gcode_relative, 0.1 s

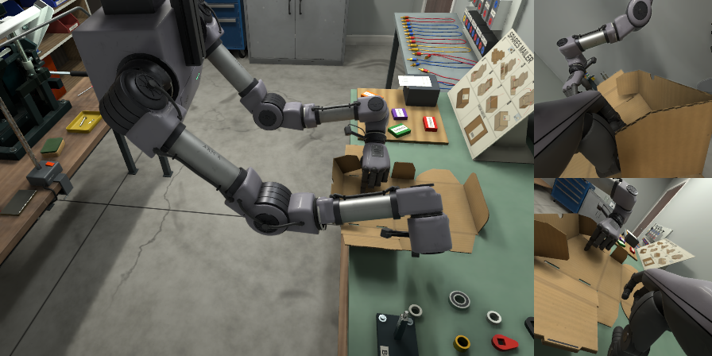R 644 -203 895, 11 15 -98, 29 94 17, 29, tips 16 16 108, 24 76 110, 5 43 75, -11 40 66, -27 37 59. L 544 13 853, -8 -31 -95, 3 95 -32, 0, tips 21 -44 81, 21 -50 125, 5 -44 74, -11 -40 66, -27 -38 60. Base. Camera 367 -829 1660, -10 73 -67, 99 9 -5

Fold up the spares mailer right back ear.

T1 G91 G1 X2.6 Y3.7 Z-12.6 A-0.3 B0.7 C0.5 S28.5
T1 M100 (thumb) 0.0 1.0 0.5
